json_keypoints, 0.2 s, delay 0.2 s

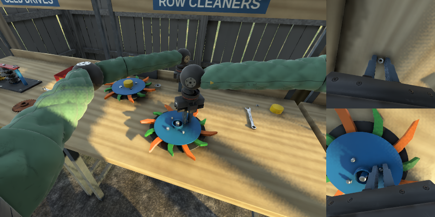R 633 80 65, 0 0 -100, 55 -84 0, 13. L 965 184 13, 0 0 -100, -98 -19 0, 21. Base. Camera 147 29 519, 74 24 -63, 31 -95 0
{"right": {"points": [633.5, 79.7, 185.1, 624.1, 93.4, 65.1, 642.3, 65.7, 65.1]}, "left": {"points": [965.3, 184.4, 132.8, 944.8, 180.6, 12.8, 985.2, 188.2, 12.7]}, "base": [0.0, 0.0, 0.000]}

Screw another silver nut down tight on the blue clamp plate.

{"right": {"points": [633.1, 79.7, 185.5, 635.8, 89.3, 65.5, 630.1, 70.1, 65.5]}, "left": {"points": [965.2, 184.5, 132.8, 944.8, 180.6, 12.8, 985.2, 188.3, 12.7]}}
